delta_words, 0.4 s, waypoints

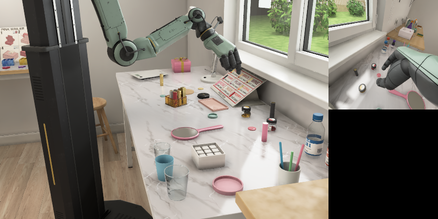R 279 317 1335, 38 91 17, 40 0 -92, 20, tips 19 29 149, 20 83 150, 8 53 89, -14 48 79. Base. Camera 553, -1 34 94, 100 3 0

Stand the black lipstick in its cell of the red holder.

R near 1 tipaway 0 open 1t500500500i500500500m500500499r500500500 B510500525
